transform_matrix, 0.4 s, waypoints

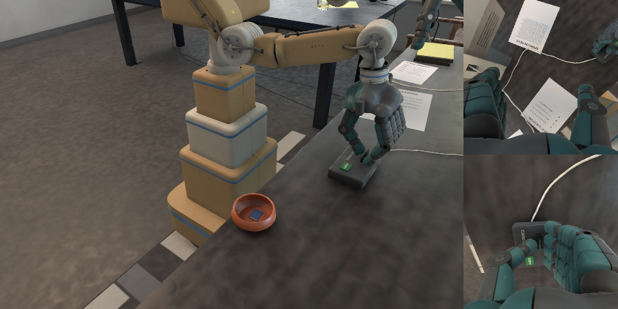R 614 -184 68, 14 -1 -99, 99 -3 14, 13, tips 0 -21 180, 43 18 183, 14 18 183, -14 18 183, -43 18 183. L 679 128 283, 37 -19 -91, -69 -71 -13, 156, tips 0 97 180, 43 -93 183, 14 -93 183, -14 -93 183, -43 -93 183. Camera 784 -920 557, -52 62 -59, 78 62 -4
right matrix: 0.027 0.990 0.139 0.614 1.000 -0.026 -0.009 -0.184 -0.005 0.139 -0.990 0.068; gripper: 0.013; thumb: 0.000 -0.021 0.180; index: 0.043 0.018 0.183; middle: 0.014 0.018 0.183; ring: -0.014 0.018 0.183; little: -0.043 0.018 0.183
left matrix: 0.626 -0.688 0.367 0.679 -0.675 -0.713 -0.187 0.128 0.390 -0.131 -0.911 0.283; gripper: 0.156; thumb: 0.000 0.097 0.180; index: 0.043 -0.093 0.183; middle: 0.014 -0.093 0.183; ring: -0.014 -0.093 0.183; little: -0.043 -0.093 0.183

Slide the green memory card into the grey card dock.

right matrix: 0.026 0.990 0.139 0.615 1.000 -0.025 -0.009 -0.185 -0.005 0.139 -0.990 0.077; thumb: 0.000 -0.022 0.180
left matrix: 0.626 -0.688 0.367 0.679 -0.675 -0.714 -0.187 0.128 0.391 -0.131 -0.911 0.283
